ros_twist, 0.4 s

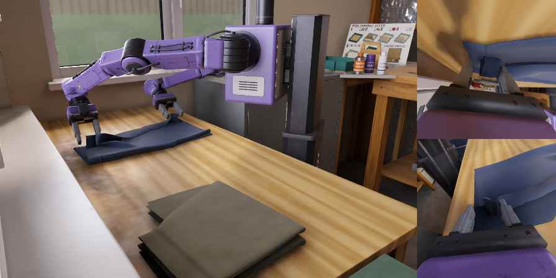R 439 1 821, -78 45 -43, 50 86 -1, 56. L 537 394 821, -59 38 -71, -53 -85 -2, 56. Base. Camera -319 1185 1188, 42 -84 -33, -90 -44 -2

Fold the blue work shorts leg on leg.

right_twist: {linear: {x: 0.058, y: -0.033, z: 0.001}, angular: {x: -0.16, y: -0.31, z: 0.00}}
right_gripper: {position: 0.056}
left_twist: {linear: {x: 0.058, y: -0.034, z: 0.002}, angular: {x: -0.18, y: -0.32, z: 0.00}}
left_gripper: {position: 0.056}
cmd_vel: {linear: {x: 0.000, y: 0.000}, angular: {z: 0.000}}
